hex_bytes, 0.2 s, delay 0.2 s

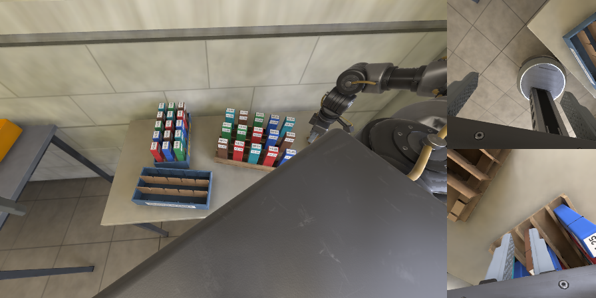R 388 608 450, 0 100 -1, -58 -1 -82, 22. L -488 381 56, 0 100 0, 82 0 57, 110. Base. Head -35 57. Camera 1618, 0 84 54, 100 0 0

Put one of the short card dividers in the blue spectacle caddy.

A476938A581A8104F2CDB800800800800800800000800800800800800
